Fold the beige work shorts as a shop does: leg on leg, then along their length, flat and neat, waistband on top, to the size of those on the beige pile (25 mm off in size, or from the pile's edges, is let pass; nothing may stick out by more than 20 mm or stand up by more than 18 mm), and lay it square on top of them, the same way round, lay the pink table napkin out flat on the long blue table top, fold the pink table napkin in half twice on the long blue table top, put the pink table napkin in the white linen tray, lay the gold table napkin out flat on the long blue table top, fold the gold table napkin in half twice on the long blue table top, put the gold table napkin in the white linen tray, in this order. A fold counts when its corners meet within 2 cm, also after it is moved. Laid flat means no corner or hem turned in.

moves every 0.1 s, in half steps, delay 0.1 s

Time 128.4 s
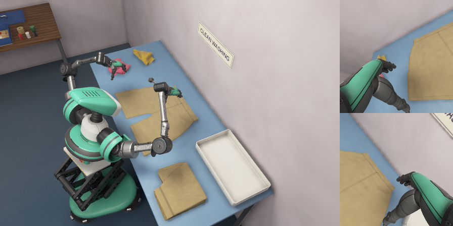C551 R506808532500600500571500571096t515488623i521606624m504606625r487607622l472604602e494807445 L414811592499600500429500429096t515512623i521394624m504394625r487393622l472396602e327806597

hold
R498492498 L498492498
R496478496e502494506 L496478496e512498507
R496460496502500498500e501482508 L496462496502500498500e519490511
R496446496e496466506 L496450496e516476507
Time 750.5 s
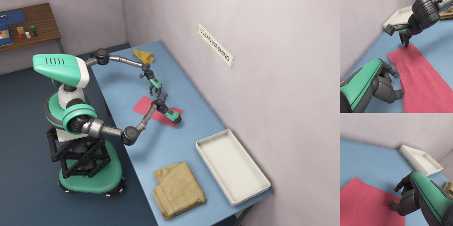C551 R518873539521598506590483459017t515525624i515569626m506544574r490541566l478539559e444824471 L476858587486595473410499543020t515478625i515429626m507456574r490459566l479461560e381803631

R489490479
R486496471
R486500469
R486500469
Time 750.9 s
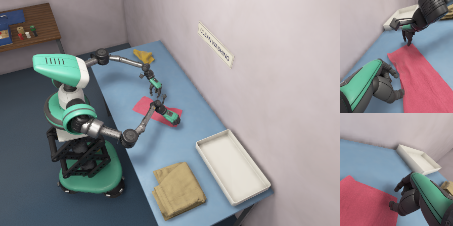C551 R515872534521598506590483459017t515525624i515569626m506544574r490541566l478539559e444824466 L476858587486595473410499543020t515478625i515429626m507456574r490459566l479461560e381803631

R488504475
R491510481
R493514488
R497512492
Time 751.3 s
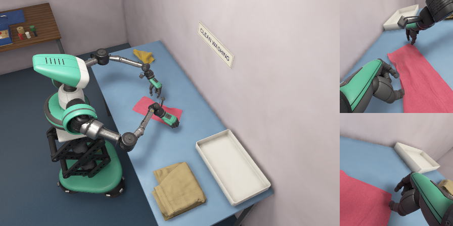C551 R513873529521598506590483459017t515525624i515569626m506544574r490541566l478539559e442824460 L476858587486595473410499543020t515478625i515429626m507456574r490459566l479461560e381803631

hold
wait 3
R500500500
R500502500
hold
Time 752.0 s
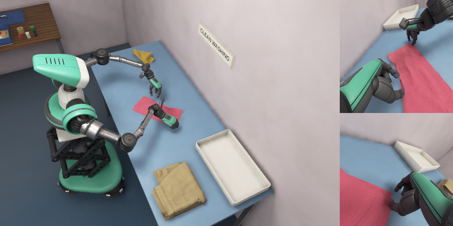C551 R513874528521598506590483459017t515525624i515569626m506544574r490541566l478539559e442824459 L476858587486595473410499543020t515478625i515429626m507456574r490459566l479461560e381803631

R498502500
R498502500
R500502500
hold
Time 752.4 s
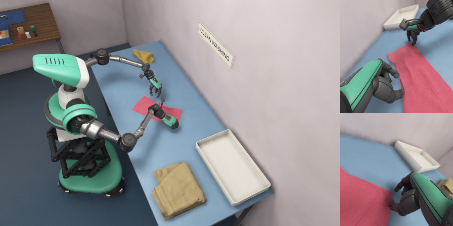C551 R513875528521598506590483459016t515526624i515569626m506544574r490541566l478539559e442825460 L476858587486595473410499543020t515478625i515429626m507456574r490459566l479461560e381803631

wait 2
R502502500
R506502500
R508502499
R510502499
R510500501
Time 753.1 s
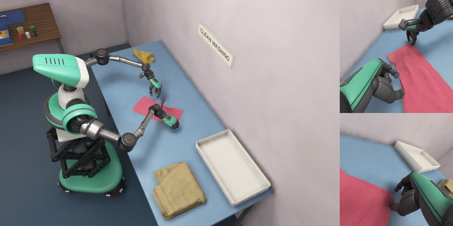C551 R514875528521598506590483459016t515525624i515569626m506544574r490541566l478539559e442825460 L476858587486595473410499543020t515478625i515429626m507456574r490459566l479461560e381803631

R510502499
R508502499
R508500499
R508502499t500500501
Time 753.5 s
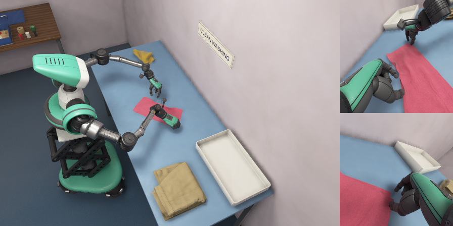C551 R516875528521598506590483459016t515525624i515569626m506544574r490541566l478539559e442825461 L476858587486595473410499543020t515478625i515429626m507456574r490459566l479461560e381803631

R508502499
hold
R502502502
hold
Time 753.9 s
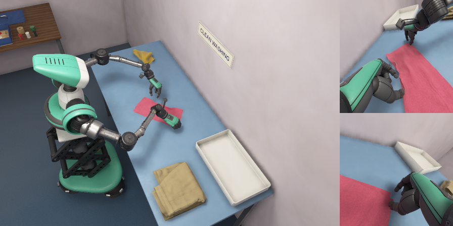C551 R517875528521598506590483459016t515525625i515569626m506544574r490541566l478539559e442824461 L476858587486595473410499543020t515478625i515429626m507456574r490459566l479461560e381803631

hold
R500496500500496500500t500499500 L498498502500496500500
R500488500500494502500 L494494504502490498500
R502476500500490502500t500499499 L490490507504482498500e483472517
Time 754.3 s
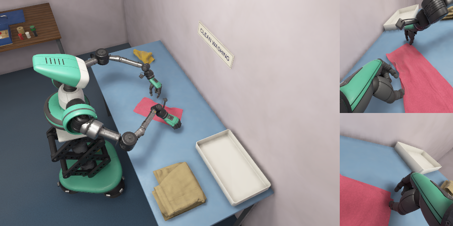C551 R517875528521598506590483460016t515526625i515569626m506544574r490541566l478539559e442824461 L476858587487595472409499542020t515478625i515429626m507456574r490459566l479461560e380803631

R500466500500486502500t500500499 L487486509506476498500
R500460498502484502500 L481488513508472497500
R500460500502480504500t500499500 L477492514508468497500
R502466502498474502500 L481494509506468498500
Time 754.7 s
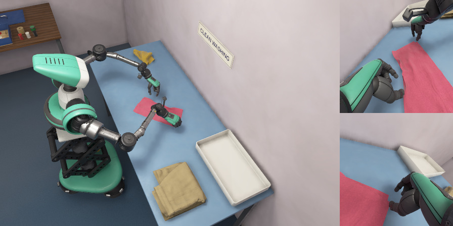C551 R517869529518598508594485468017t515525624i515569626m506544574r490541566l478539559e442822458 L474856589493596475404499526020t515478625i515429626m507456574r490459566l479461560e376796635

R503474510494470502500t500498500i500501500 L486496505506470500500t500501500i500499500
R505480516494468502500t500499500 L488498505506470502500e494456496
R506480524494466502500t500498500i500502500 L488498503506468502500
R506480532494466500500 L486500503506468502500
